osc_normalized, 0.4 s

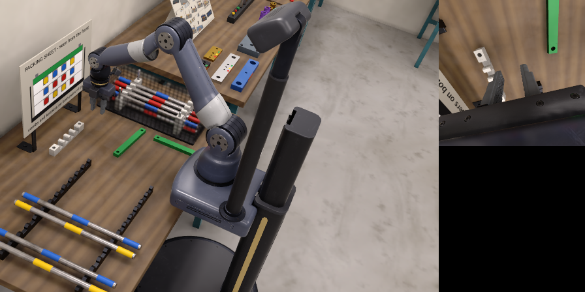R 578 -47 960, 0 0 -100, -100 -2 0, 31. Base. Camera -186 1260 2137, 16 -75 -64, -91 -36 21

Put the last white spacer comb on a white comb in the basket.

[0.346, 0.419, -0.003, 0.000, 0.000, 0.000, 0.44, 0.000, 0.000, 0.000]
